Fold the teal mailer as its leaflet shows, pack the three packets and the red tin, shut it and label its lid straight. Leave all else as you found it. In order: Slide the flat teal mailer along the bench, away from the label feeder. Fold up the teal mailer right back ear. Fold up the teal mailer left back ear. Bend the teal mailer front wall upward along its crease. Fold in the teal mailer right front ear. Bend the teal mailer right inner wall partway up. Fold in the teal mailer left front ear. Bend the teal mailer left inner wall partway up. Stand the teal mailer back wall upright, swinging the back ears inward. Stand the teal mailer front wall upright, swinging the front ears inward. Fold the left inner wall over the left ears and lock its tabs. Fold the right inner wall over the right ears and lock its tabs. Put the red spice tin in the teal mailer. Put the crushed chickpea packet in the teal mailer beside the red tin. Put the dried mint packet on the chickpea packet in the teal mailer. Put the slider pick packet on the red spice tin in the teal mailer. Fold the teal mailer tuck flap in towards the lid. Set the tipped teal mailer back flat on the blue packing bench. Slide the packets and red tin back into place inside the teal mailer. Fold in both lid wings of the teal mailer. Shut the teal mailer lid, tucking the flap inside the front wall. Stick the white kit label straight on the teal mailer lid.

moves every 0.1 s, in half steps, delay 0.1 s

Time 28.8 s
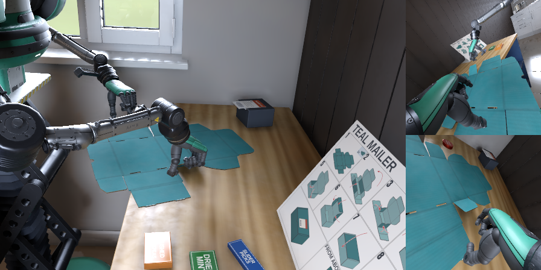C525 R496631466493599491560511579028t517517607i516577607m506543574r490540566l478539560e424572394 L438626542517592466427535559057t515502625i515404626m506456574r490460566l478461560e343552597

R501540498e498506506 L447552517
R500524500 L469538512498500501500
L490516505
hold
hold
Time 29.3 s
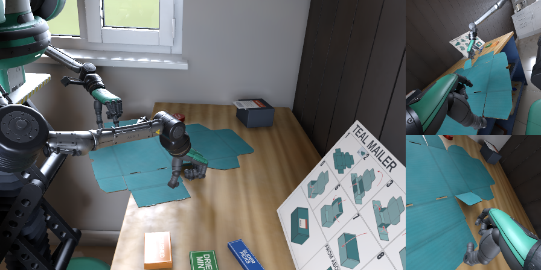C525 R496639465493599490561512579028t517517607i516577607m506543574r490540566l478539560e424574395 L426635546517592465426535557057t515502625i515404626m506456574r490460566l478461560e332556586

R500510500 L501510498
R498520501 L501522496
R496524501 L505524497
R494520498 L509520499
R493512496 L512512495
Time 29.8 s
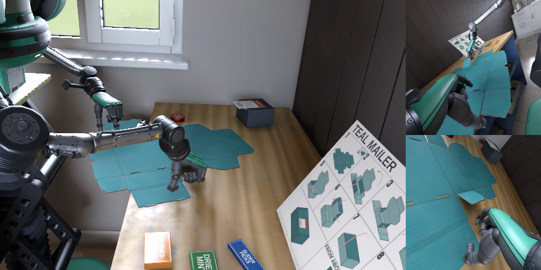C525 R496642465493599490561512579028t517517607i516577607m506543574r490540566l478539560e424575396 L427638545517592465426535557057t515502625i515404626m506456574r490460566l478461560e333559585

R489504495 L516504495
R485498487500504500500 L523498499502506501500
R484498483500510500500 L528498504502510501500
R488500478500512500500 L530498505500512500500
R489500476500514500500 L529500502500512500500
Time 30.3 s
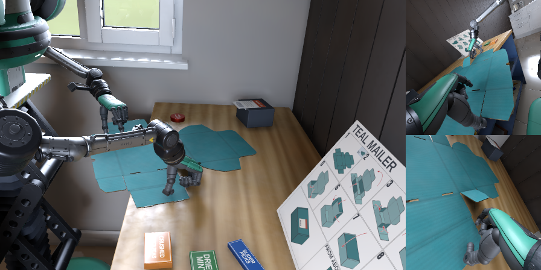C525 R493643463493599490562512577028t517517607i516577607m506543574r490540566l478539560e421575393 L431640545516593465427534559058t515503625i515404626m506456574r490460566l478461560e339562588

R489500476500514500500 L528500498500514500500
R487500473500512500500 L528498498500514500500
R490500472500512500500 L528498496500512500500
R490500472500512500500 L529498494500512500500
R487500473500512500500 L528500492500512500500e541510515
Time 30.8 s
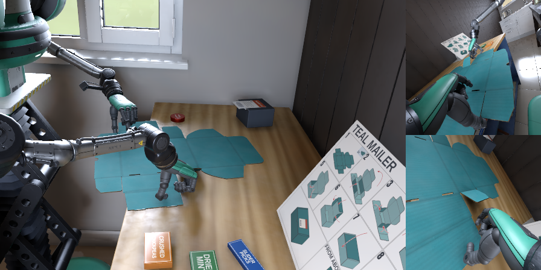C525 R490643456492599491572512569028t517517607i516577607m506543574r490540566l478539560e416575388 L439640545511592463435535568058t515503624i515404626m506456574r490460566l478461560e348565592

R487498473500514500500 L527498494500514500500
R487500473500514500500 L529498494500512500500t501500500
R489500476500512500500 L529498494500512500500
R486500479499512502500 L528500496500512500500
R487498481500512500500 L530500499501514498500t500499500
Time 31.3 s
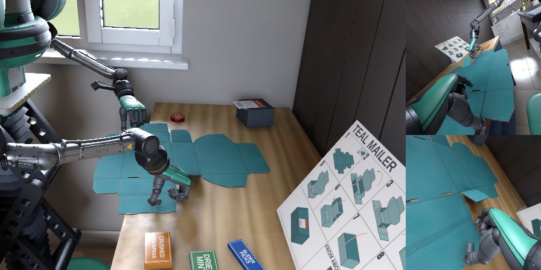C525 R487644450491599493579512560028t517517607i516577607m506543574r490540566l478539560e411574383 L446640543507592462443535575058t515503624i515404626m506456574r490460566l478461560e359568595

R486500483500512500500 L531498501501514498500
R487500488500512500500 L529498502500512500500
R492500493 L518498503
R498500499500504500500 L506500502500502500500
R500500500 Lt499499500
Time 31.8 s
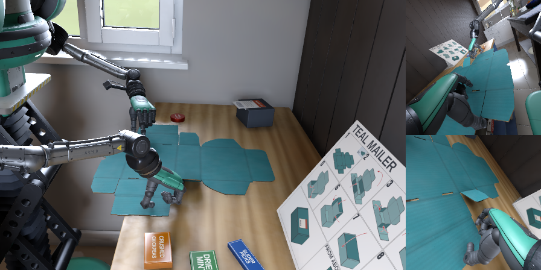C525 R484644446490599494585512552028t517517607i516577607m506543574r490540566l478539560e407573380 L453640543503592462451535580058t516503624i515404626m506456574r490460566l478461560e368572595

hold
R500492500500498500500 L499496502
R506462502502494499500 L495482511
R513434506506490495500 L488466517502502501500
R515440513511482493500 L496456507
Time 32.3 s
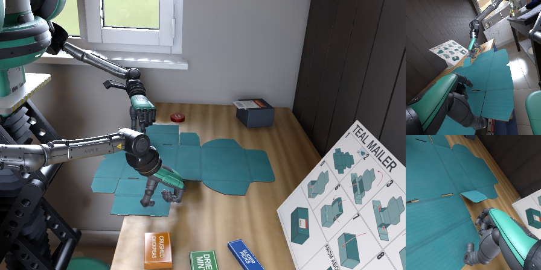C525 R484641446490599494584511552028t517517607i516577607m506543574r490540566l478539560e407572380 L453638544503592462452535580057t515502624i515404626m506456574r490460566l478461560e367571595

R514466521513472491500 L509458490504502499500t500501500e512474522
R517484520516468490500 L525476474510502501500e532484518
R519490520518468489500 L534498464516504501500
R519492520518468489500 L539510460519504500500
R518492522518468489500 L540512458521502500500
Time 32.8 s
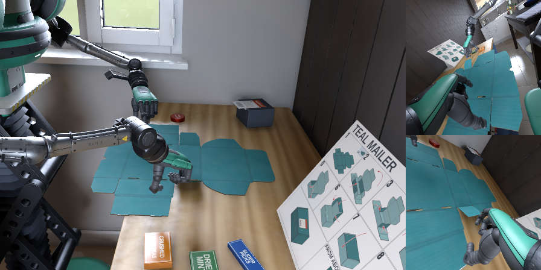C525 R488632450498600503572499569028t517517607i516577607m506543574r490540566l478539560e410568377 L455631542502594467453530583058t515503624i515404626m506456574r490460566l478461560e371566600

R518490522518468489500 L539512460521502500500
R519490520517468486500 L538512459519502500500
R519490520517468486500 L537512461519504500500
R519492520516468488500 L538512459519504500500
R519492520518468489500 L539512460519502500500
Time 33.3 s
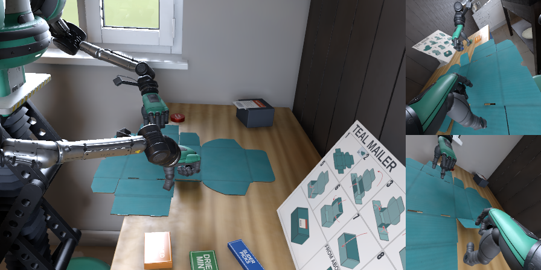C525 R494629457506598521546479586028t517517607i516577607m506543574r490540566l478539560e413570381 L466635531501599486456513589058t515503624i515404626m506456574r490460566l478461560e385572596

R519494520519468487500 L537514461519502500500
R515506519522472488500 L527516473515502500500
R511518518527478487500 L514518483
R504536514531486488500 L504520493502500499500
R501544511532494491500 L501518498
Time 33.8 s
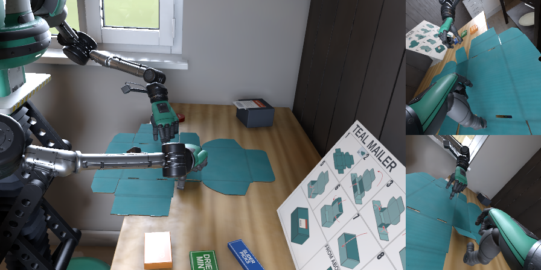C525 R498630463508591541520458589028t517517607i516577607m506543574r490540566l478539560e417576391 L474639523500600499458500591058t515503624i515404626m506456574r490460566l478461560e395578588

R498534506523500494500 L498512499
L498508501t500499500
hold
hold
R499496529484500504500e510488488
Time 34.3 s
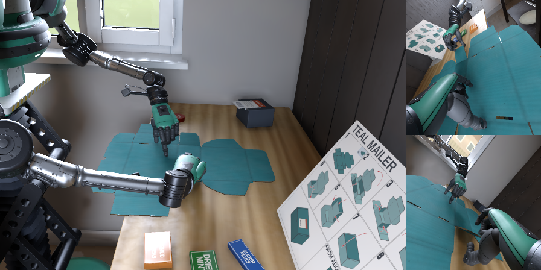C525 R498635465511583555516444581028t517517607i516577607m506543574r490540566l478539560e417581399 L474641523501600500458501591059t514504624i515404626m506456574r490460566l478461560e395579587

R498490556469500507500 Lt501498501
R499484558462500507500 Li500499500
R502484549467502507500
R505476545487510502500 Lt501498500
R503470551509518497500t499500500 Li501500500
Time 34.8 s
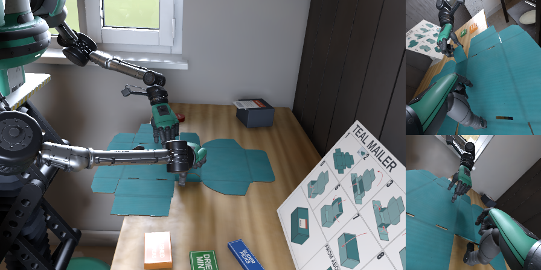C525 R498633475507594534519465592028t517517607i516577607m506543574r490540566l478539560e422576397 L474641523501600500458500591058t515503625i515404626m506456574r490460566l478461560e395579587

R503478553521524494500 Lt500492501i500507501m500500499r500500499l501500499
R504490556523526492500 Lt500485501i500515501m500500497r500500497l501500497
R505504552519528493500t500501500 Li500514501
R505518545512532495500 Lt501489501i501510501m500500497r500500497
R505528537505534497500 Lt501495501i501503501m500500497r500500497l500500498
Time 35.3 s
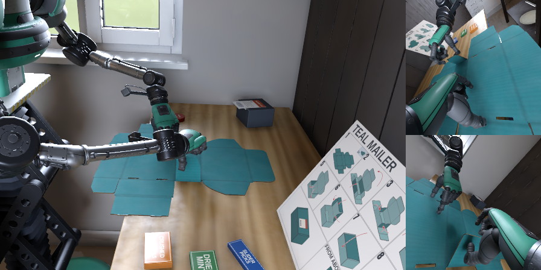C525 R499629488519588544535452581028t515517607i516577607m506543574r490540566l478539560e418581399 L474641523501600500458501591050t514498625i514410626m506456572r490460564l479461557e395579587

R505532531501534498500 Lt501497500i501503500m500500497l500500498
R506534523498532499500 Lt500499500i500501500m500500497r500500497l500500498
R505530516498528499500 Lt500500499i500500499r500499498l500499498
R504520507499518502500t501500500 Lt500501500r500499500l500499500
R502506499 Li500499500m500500501l500500501
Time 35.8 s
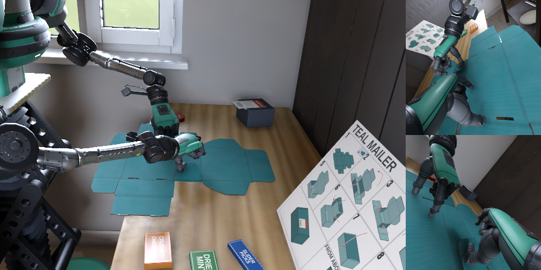C525 R501636495531587539554451568027t516518607i516577607m506543574r490540566l478539560e413587406 L475641523501600500458501591048t515496625i515411626m506456568r490460560l479460555e395579587

R501476482495498503500e502490480 Lt500502500i500499500m500500503r500500502l500501502
R502450465493492504500e509478457 Lr500500502
R504440447489488507500 Li500498500m500500503r500500502l501500502
R497446436486486510500 Lt500503500r500500502
R477454426486486512500
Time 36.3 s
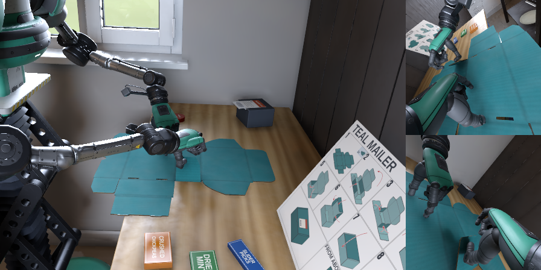C525 R501630489528590534556456570027t516518607i516577607m506543574r490540566l478539560e413584400 L475641523501600500458501591048t515496625i515410626m506456570r490459562l478461556e395579587

R458464426488486511500 Lm500500501l500500501
R465480452494490506500 Lr500500501
R485494481 Lm500500501
hold
hold
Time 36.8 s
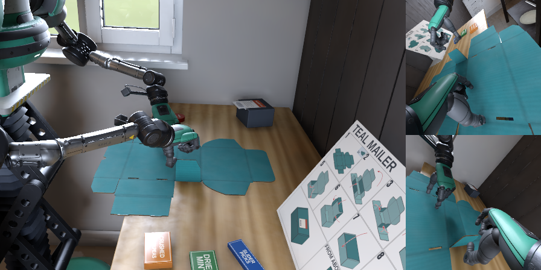C525 R494622475520594529551465578027t516518607i516577607m506543574r490540566l478539560e411576386 L474641523501600500458501591048t514496625i514410626m506456572r490459564l479460558e395579587

hold
hold
R488502511493496504500 L497492516t501492500i501509500
R477506520483492509500 L495472530t501474498i502526498m500500498r499500498l500500499
R472506525480490511500 L502456536498502499500t503457492i504543491m500500497r499500497l500500498
